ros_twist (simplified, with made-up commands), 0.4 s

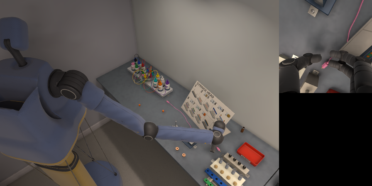R 254 -1072 25, 1 -1 -100, 98 -22 1, 20, tips 0 -22 159, 15 20 160, -15 20 160. Base. Camera -585 -845 1402, 67 24 -70, 23 -97 -10

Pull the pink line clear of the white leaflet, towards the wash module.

twist: {linear: {x: 0.047, y: -0.002, z: 0.000}, angular: {x: 0.00, y: 0.00, z: 0.00}}
gripper: {position: 0.020}
thumb: {thumb_x: 0.000, thumb_y: 0.000, thumb_z: 0.000}
index: {index_x: 0.000, index_y: 0.000, index_z: 0.000}
middle: {middle_x: 0.000, middle_y: 0.000, middle_z: 0.000}
cmd_vel: {linear: {x: 0.000, y: 0.000}, angular: {z: 0.000}}
